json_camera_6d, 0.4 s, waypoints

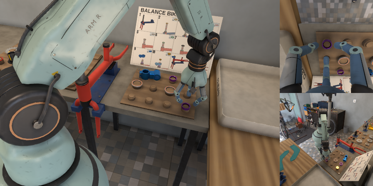R 193 23 796, -3 75 66, -71 -48 52, 48, tips 0 -32 147, 28 16 147, -28 16 147. Base. Camera 598, 4 -75 -66
{"arm": {"position": [0.193, 0.023, 0.796], "rotation": [-0.705, 0.454, -0.545, -0.709, -0.479, 0.518], "gripper": 0.048, "thumb": [0.000, -0.032, 0.147], "index": [0.028, 0.016, 0.147], "middle": [-0.028, 0.016, 0.147]}, "base": [0.000, 0.000, 0.000]}

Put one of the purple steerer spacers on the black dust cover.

{"arm": {"position": [0.189, 0.051, 0.823], "rotation": [-0.705, 0.454, -0.545, -0.709, -0.479, 0.518], "gripper": 0.048, "thumb": [0.000, -0.032, 0.146], "index": [0.027, 0.016, 0.146], "middle": [-0.028, 0.016, 0.147]}, "base": [0.000, 0.000, 0.000]}
